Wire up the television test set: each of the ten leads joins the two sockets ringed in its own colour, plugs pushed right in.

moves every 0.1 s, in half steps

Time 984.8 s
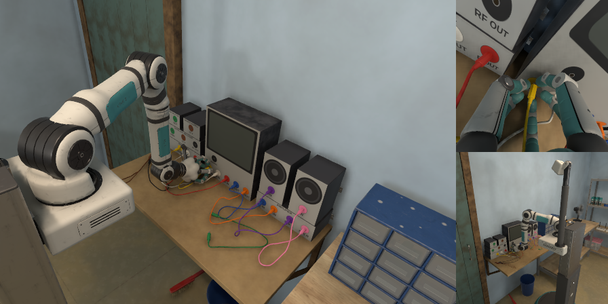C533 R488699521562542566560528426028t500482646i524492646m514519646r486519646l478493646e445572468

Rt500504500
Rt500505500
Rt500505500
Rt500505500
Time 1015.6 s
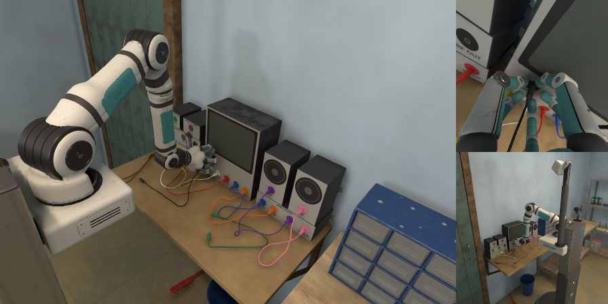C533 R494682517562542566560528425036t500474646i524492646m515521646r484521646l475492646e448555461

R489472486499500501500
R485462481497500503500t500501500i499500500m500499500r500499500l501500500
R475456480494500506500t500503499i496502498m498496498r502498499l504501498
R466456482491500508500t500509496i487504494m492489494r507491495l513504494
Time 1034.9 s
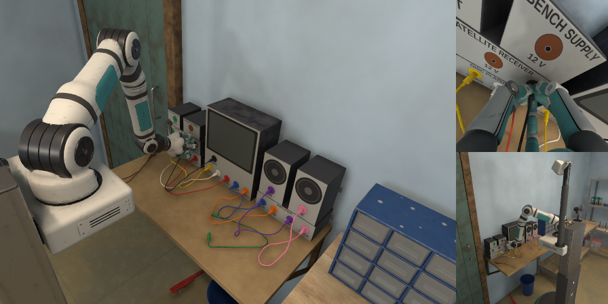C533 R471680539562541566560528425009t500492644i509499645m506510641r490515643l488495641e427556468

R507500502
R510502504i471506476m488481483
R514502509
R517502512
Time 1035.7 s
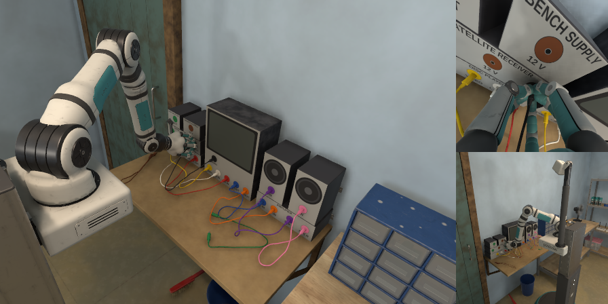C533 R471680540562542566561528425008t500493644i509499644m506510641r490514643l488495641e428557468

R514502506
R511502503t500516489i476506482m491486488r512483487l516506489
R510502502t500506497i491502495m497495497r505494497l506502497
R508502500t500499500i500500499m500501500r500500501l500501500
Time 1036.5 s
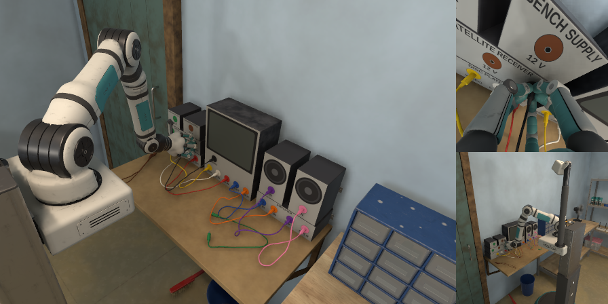C533 R471680540562542566560528425013t500489645i512498645m507512641r489516643l486494642e428557468

R500496494t500490500i509497500m506507502r494508501l491498502
R499492493t500482501i516493501m510512504r492512503l482496504
R495486491t500483501i514494501m509511504r493510503l482496504
R492480489t500491501i508496501m506507503l490498503
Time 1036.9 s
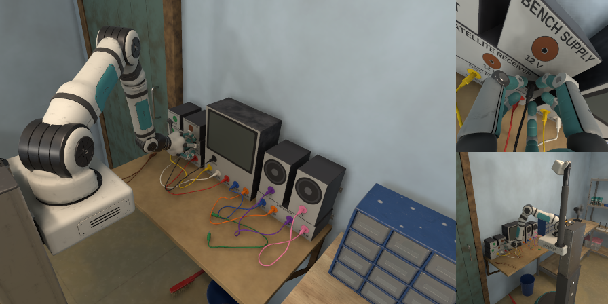C533 R471679538562542566560528425043t500472645i525493645m516523645r481526645l470490645e427555467

R489470486499500501500t500498501i504498501m503503502r499501501l498500502
R483462483497500503500t500500501i500499501r500500501l499500501
R473456481494500506500t500503501i499500501m498497501r502497501l503501501
R468456481491500508500l504501500
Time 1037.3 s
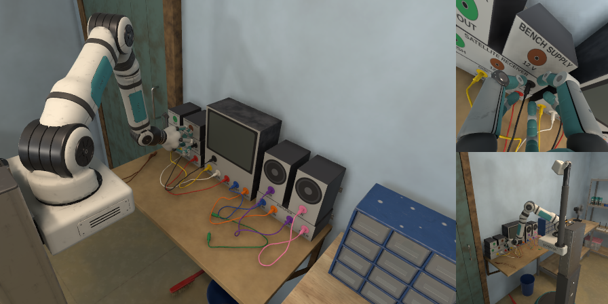C533 R466670535561546565559527424043t500473647i526492647m517523647r481526647l469490647e425546463

R469464485488500511500r503496500l505501500
R475476491488502511500m500499500r502498500l503501500
R487488496493500507500i499500500m500499500r502497500l503501500
hold
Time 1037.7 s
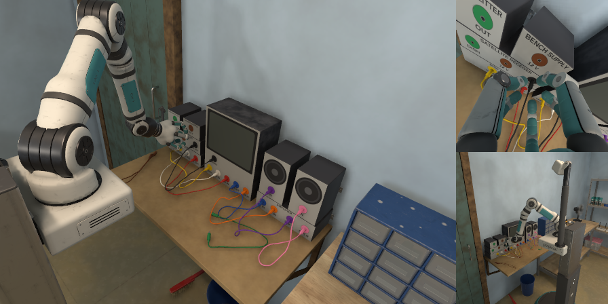C533 R461667534558554561558526423037t500474647i525492647m516521647r484523647l474491647e422538458

Rl502501500
R500498497
hold
hold
R495496491499498501500
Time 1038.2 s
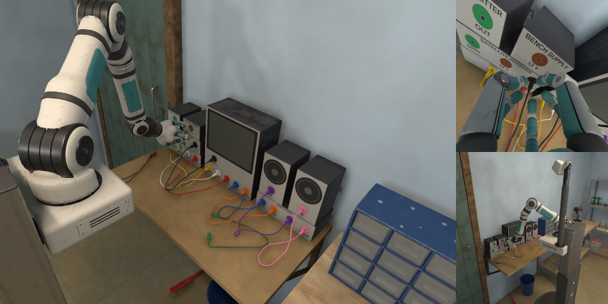C533 R461667534558554561558526423036t500474647i525492647m516521647r484521647l475492647e422538458

R489496486497494506500
R476496475493484510500
R465498464488474517500
R458502460484468521500
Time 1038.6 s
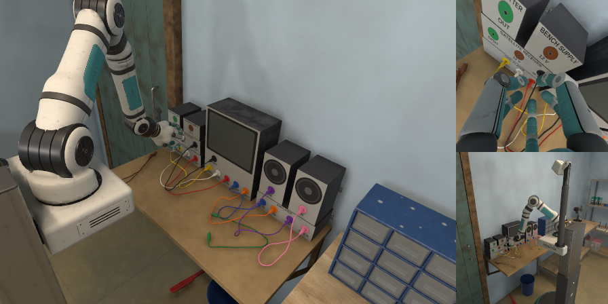C533 R455667528543564564566526430036t500474647i525492647m516521647r484521647l475492647e423532454

R458508462480464522500t500498500i501500500m501501500r499501500l499499500
R458512468474460519500t500495500i505499500m503504500r497504500l495498500
R460514472471460516500t500492500i508498500m505507500r495506500l492497500
R462516475470460509500t500490500i510497500m506509500r494508500l490497500
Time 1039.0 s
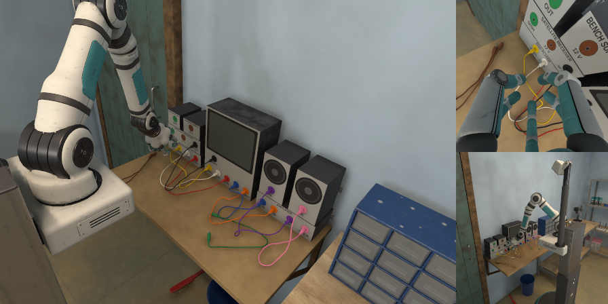C533 R445671522515580558581524447048t500468647i530491647m519525647r481525647l470490647e427527447

R465516478467458501500r496506500
R468516478468460495500
R468516481469462488500
R466518482469460482500
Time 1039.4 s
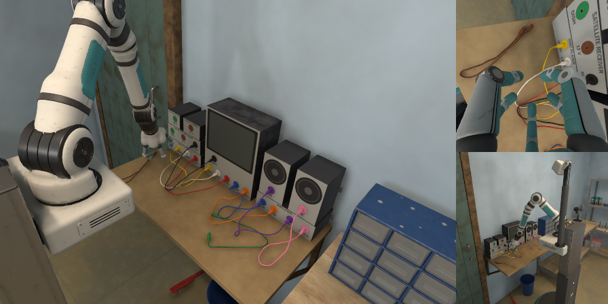C533 R437675517506591540595507470059t500462647i535489647m522530647r478530647l464488647e426526447

R465520484469456480500
R465520481468454478500
R465520481467454477500
R464522482467454477500
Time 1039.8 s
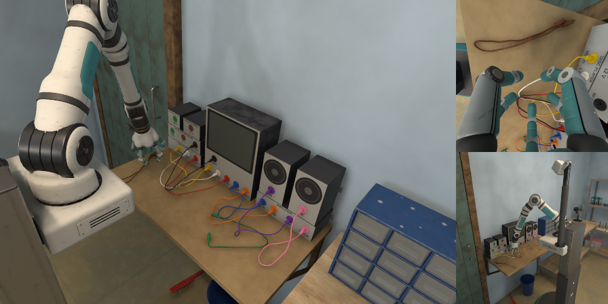C533 R430680513512597519599487506059t500462647i536489647m522531647r478530647l464488647e420529451

R464522482466454480500
R464524479465456484500
R464526479464456485500
R464528479464456485500
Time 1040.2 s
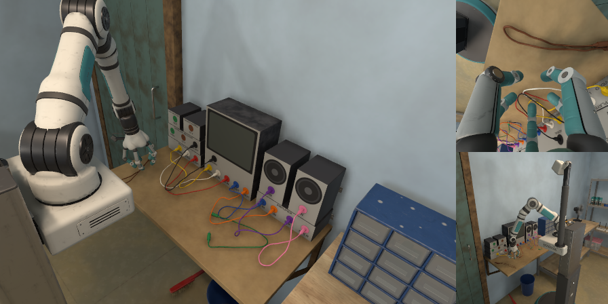C533 R422686509522598498588481544059t500462647i536489647m522531647r478530647l464488647e412536457

R464530477465458487500
R467528477469464488500
R472526477475472491500
R481518483483482497500
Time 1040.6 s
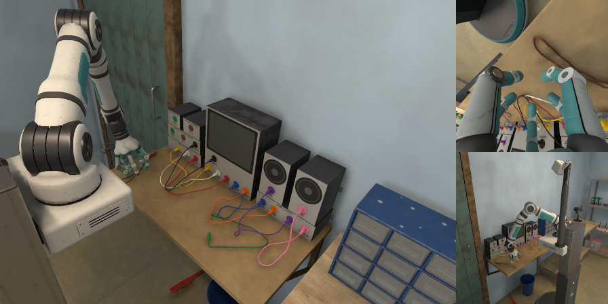C533 R415693504532593484572487568059t500462647i536489647m522531647r478530647l464488647e404545462

R490510490492492500500
R497502494497498500500
hold
R500498497
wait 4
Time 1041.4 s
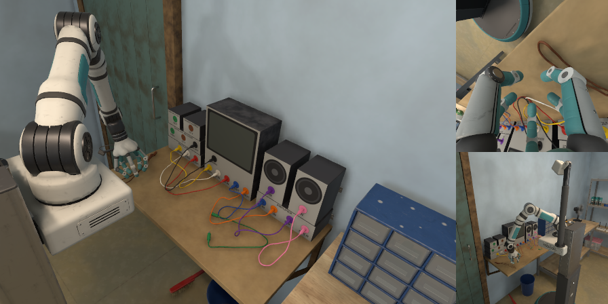C533 R415694503533593482571489570059t500462647i536489647m522531647r478530647l464488647e402547463

R496502499
R490506501501498499500
R487512501
R487518501
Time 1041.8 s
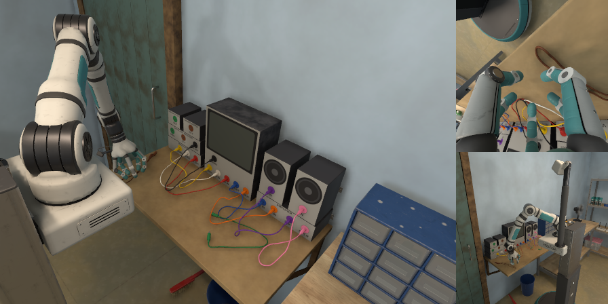C533 R413696504533593483570488570059t500462647i536489647m522531647r478530647l464488647e401549464

R490526501
R494528500
R497526497
R499518499
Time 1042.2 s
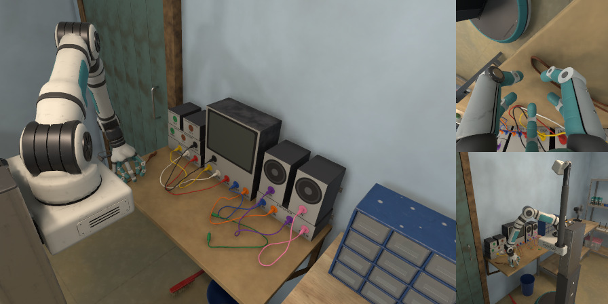C533 R411702504533593483570488570059t500462647i536489647m522531647r478530647l464488647e400554466

R500512497
R500506497
R500504497
R500500497
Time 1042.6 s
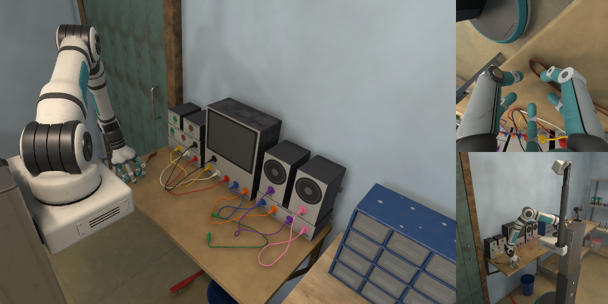C533 R411704504533593483570488570059t500462647i536489647m522531647r478530647l464488647e400556467

hold
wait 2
R501498499
R504498501
R511498506
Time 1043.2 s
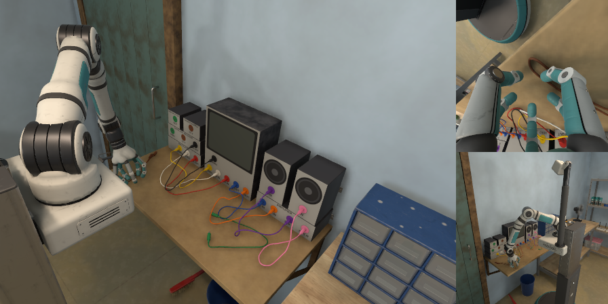C533 R412704505533593483570488570059t500462647i536489647m522531647r478530647l464488647e400556467

R515498510
R521498513
R525498515
R529498513
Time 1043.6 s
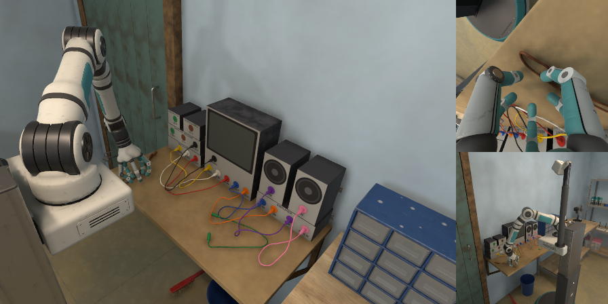C533 R417704508533593483570488570059t500462647i536489647m522531647r478530647l464488647e403557468

R530496510
R531496503
R531498498
R531498492
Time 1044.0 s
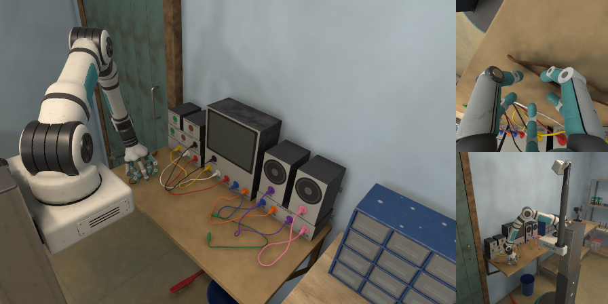C533 R424704510533593483570488570059t500462647i536489647m522531647r478530647l464488647e407557469

R527498488
R522498485
R516498488
R510498490
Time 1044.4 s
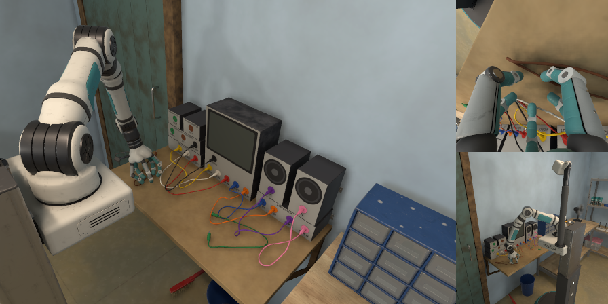C533 R428704507533593483570488570059t500462647i536489647m522531647r478530647l464488647e410556469

R504498493
hold
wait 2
R500498494
R502498490
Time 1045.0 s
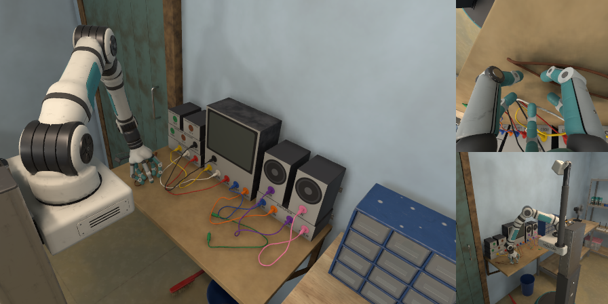C533 R429704506533593483570488570059t500462647i536489647m522531647r478530647l464488647e410556469

R505498479
R506498469
R508496459
R509496455
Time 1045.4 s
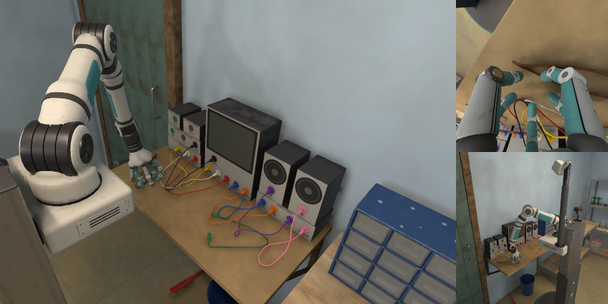C533 R430704500533593483570488570059t500462647i536489647m522531647r478530647l464488647e411553468

R512498452
R515500452
R515498455
R516498456
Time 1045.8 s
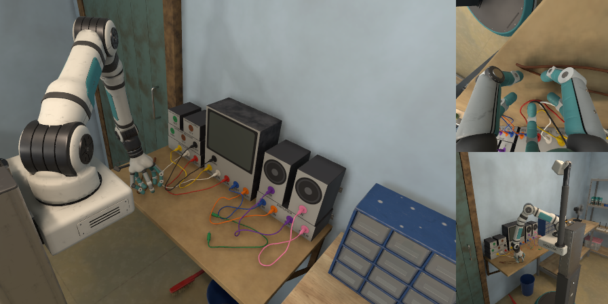C533 R433704490533593483570488570059t500462647i536489647m522531647r478530647l464488647e413550466

R521498455
R522498457
R523498458
R525498459
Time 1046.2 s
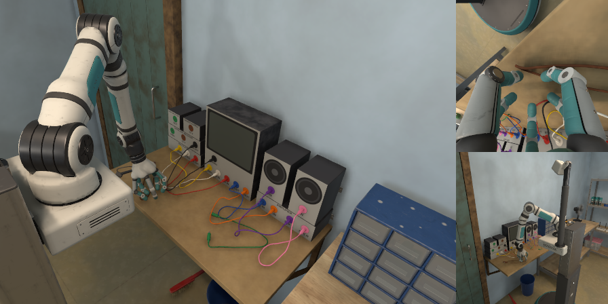C533 R438704481533593483570488570059t500462647i536489647m522531647r478530647l464488647e416547465

R526498461
R526498461
R528498462
R528498465
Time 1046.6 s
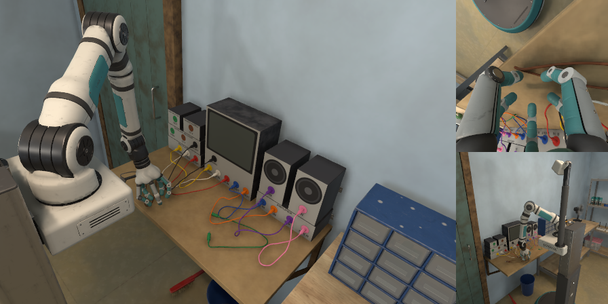C533 R444704473533593483570488570059t500462647i536489647m522531647r478530647l464488647e421546463

R525498471
R517500475
R510500485
R506498492
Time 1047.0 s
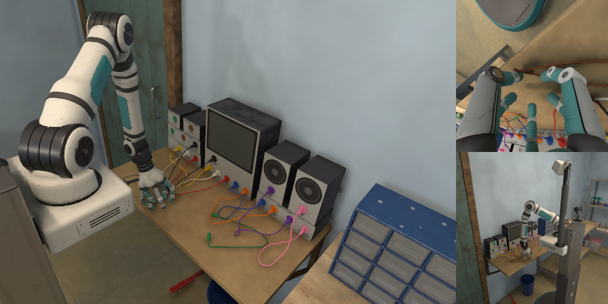C533 R448704470533593483570488570059t500462647i536489647m522531647r478530647l464488647e425545463

R503498494
hold
hold
R500494497
R501486496
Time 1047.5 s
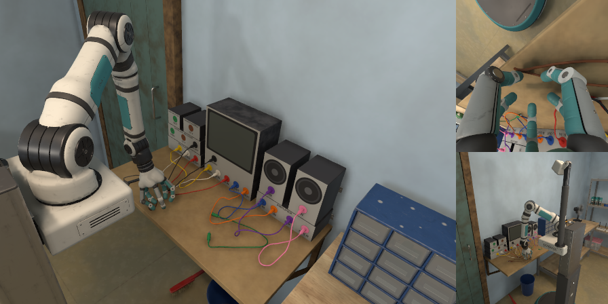C533 R448703469533593483570488570059t500462647i536489647m522531647r478530647l464488647e425545462

R503476494
R501464496
R496458501500498500500
R487454510499496501500t500499500i501499500m501501500r499501500l499500500
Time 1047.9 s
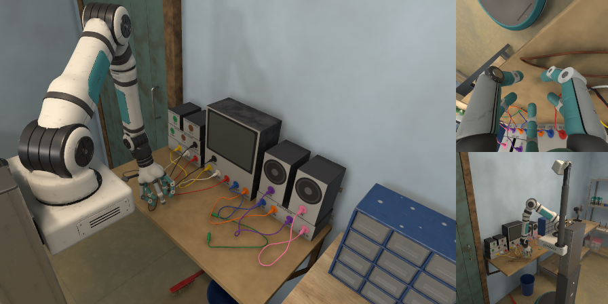C533 R448696469533593483570488571059t500462647i536489647m522531647r478530647l464488647e424539458

R474456522497494506500t500497500i503499500m502502500r498503500l497499500
R465462533494494511500
R464472540493496515500
R462480547491496520500m500501500
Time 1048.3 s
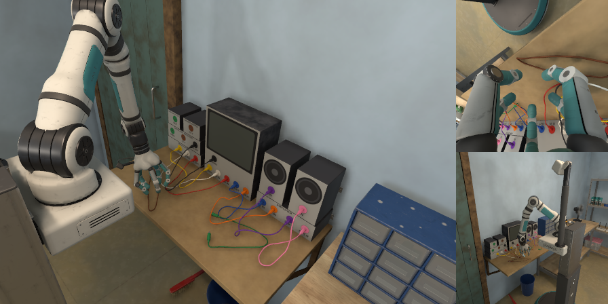C533 R441688476527594481568496574065t500459647i538488647m524532647r476533647l462488647e421533454

R461484549492496527500
R461488549494498531500
R464494549498500535500
R465498550501500538500
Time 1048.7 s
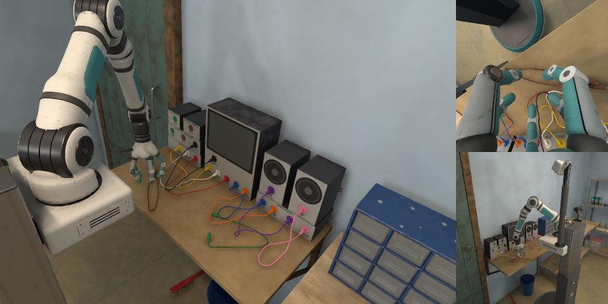C533 R432686488506597477565514575065t500459647i539488647m524533647r476533647l461487647e423535456

R468502550503500541500
R471508548508502543500
R479514545510504543500
R488520542512504541500
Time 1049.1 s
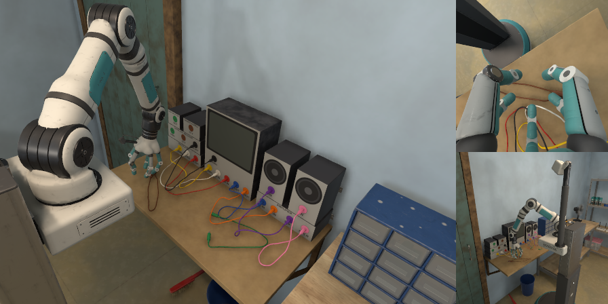C533 R424688499476595481559530575066t500459647i539488647m524533647r476533647l461487647e429541459

R498526535513506534500
R504528527511506523500
R504520513507504513500
R503512506
